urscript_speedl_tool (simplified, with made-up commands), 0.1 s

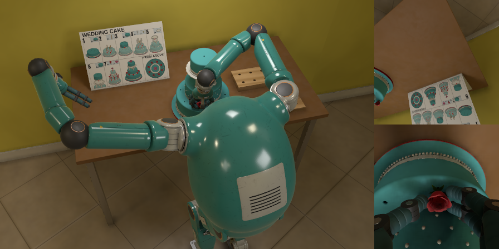R 57 1261 1207, -6 96 29, -100 -6 -2, 22, tips 0 -19 145, 12 20 147, -12 20 146. L -486 1079 1072, 13 94 32, -93 0 37, 126, tips 0 102 126, 12 -101 129, -12 -102 128. Base. Camera 2104, 0 76 65, 100 0 0

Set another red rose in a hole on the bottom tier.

right: speedl(in_tool([-0.003, 0.000, -0.010, 0.00, 0.00, 0.00]), a=5)
right: rq_move(204)
right: set_thumb([0.000, -0.012, 0.001])
right: set_index([0.000, 0.012, 0.000])
right: set_middle([0.000, 0.011, 0.001])
left: speedl(in_tool([0.000, 0.000, 0.000, 0.00, 0.00, 0.00]), a=5)
left: rq_move(0)
left: set_thumb([0.000, 0.000, 0.000])
left: set_index([0.000, 0.000, 0.000])
left: set_middle([0.000, 0.000, 0.000])
set_base([0.000, 0.000, 0.00])
